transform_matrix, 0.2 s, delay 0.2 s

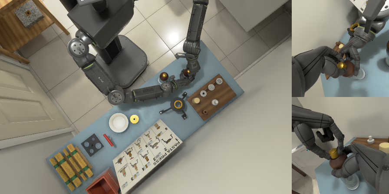R 560 139 121, -32 85 -42, 94 35 -1, 44, tips 13 11 104, 20 68 106, 6 67 105, -8 37 47, -19 35 42. L 559 134 163, -2 1 -100, -91 41 3, 16, tips 13 -25 104, 19 -53 104, 5 -55 104, -8 -33 50, -18 -33 45. Base. Camera 525 -231 1255, -5 7 -100, 75 66 0
right matrix: -0.142 0.936 -0.323 0.560 0.393 0.353 0.849 0.139 0.908 -0.006 -0.418 0.121; gripper: 0.044; thumb: 0.013 0.011 0.104; index: 0.020 0.068 0.106; middle: 0.006 0.067 0.105; ring: -0.008 0.037 0.047; little: -0.019 0.035 0.042
left matrix: -0.407 -0.913 -0.023 0.559 -0.913 0.407 0.013 0.134 -0.003 0.027 -1.000 0.163; gripper: 0.016; thumb: 0.013 -0.025 0.104; index: 0.019 -0.053 0.104; middle: 0.005 -0.055 0.104; ring: -0.008 -0.033 0.050; little: -0.018 -0.033 0.045
base: 0.000 0.000 0.000

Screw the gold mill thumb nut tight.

right matrix: -0.145 0.935 -0.323 0.560 0.393 0.354 0.849 0.140 0.908 -0.003 -0.418 0.120; gripper: 0.029; thumb: 0.011 0.033 0.100; index: 0.019 0.055 0.104; middle: 0.006 0.057 0.103; ring: -0.008 0.037 0.046
left matrix: -0.959 -0.284 -0.008 0.561 -0.284 0.959 0.007 0.134 0.006 0.008 -1.000 0.165; gripper: 0.001; thumb: 0.014 -0.045 0.097; index: 0.018 -0.044 0.102; middle: 0.005 -0.045 0.100; ring: -0.008 -0.034 0.048; little: -0.018 -0.034 0.044
